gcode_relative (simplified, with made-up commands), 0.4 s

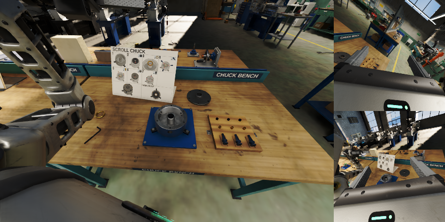R 259 -303 553, 68 73 -7, 73 -69 1, 110. L 344 149 501, 50 -86 -8, -80 -49 35, 110. Base. Head 19 47. Camera 116 25 493, 65 22 -73, 32 -95 0

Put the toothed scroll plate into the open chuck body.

T2 G91 G1 X1.2 Y72.5 Z-35.2 A4.9 B0.3 C10.2 S77.2
